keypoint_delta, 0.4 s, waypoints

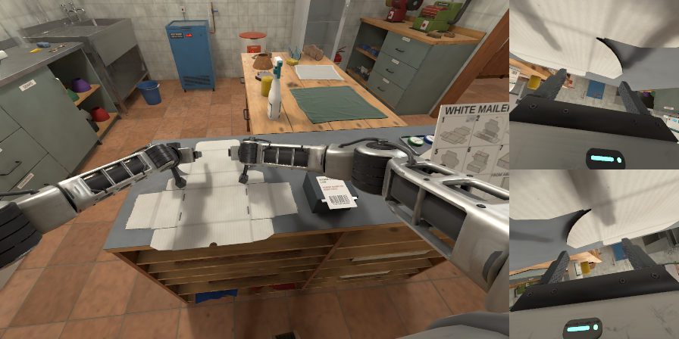R -33 465 541, -12 64 76, -99 -6 -10, 96. L -258 465 521, -3 64 76, -99 6 -9, 96. Base. Head -10 46. Camera 504, 0 72 70, 100 0 0

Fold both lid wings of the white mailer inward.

R500521501503500499503503499 L498522500499498500499500500 B500500500
